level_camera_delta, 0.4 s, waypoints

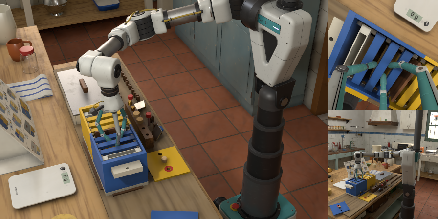R -192 1065 1331, 1 100 -1, -36 2 93, 27, tips 0 -23 201, 16 10 199, -15 9 200. Base. Camera 1212, -1 57 82, 100 2 0

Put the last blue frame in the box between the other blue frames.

R500494500500500500502t500499500i501502501m500499500 B500500500
